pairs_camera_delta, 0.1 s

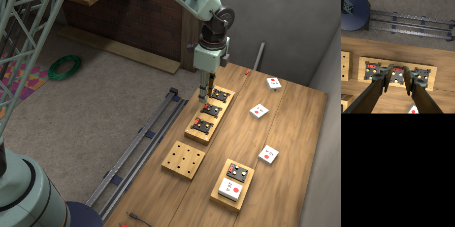R 139 -75 1091, 0 66 75, 48 -66 58, 34. Base. Camera 886, 0 -66 -75

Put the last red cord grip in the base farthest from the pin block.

position x=+0 y=+0 z=+0 | base forward=+4 left=+0 turn_left=+0.0
